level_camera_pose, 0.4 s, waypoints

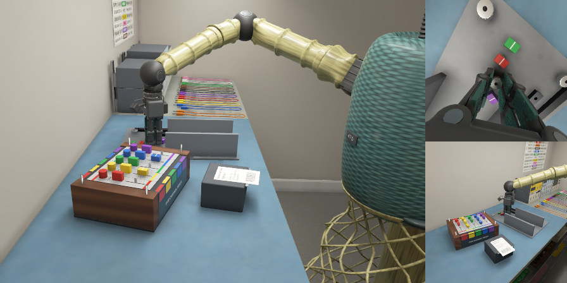R -189 482 1184, 0 100 0, -39 0 92, 21. Base. Camera 511, 2 38 93, 100 -4 0
R453621546500600500461500592021 B500500500

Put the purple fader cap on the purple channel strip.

R453617546500600500461500592000
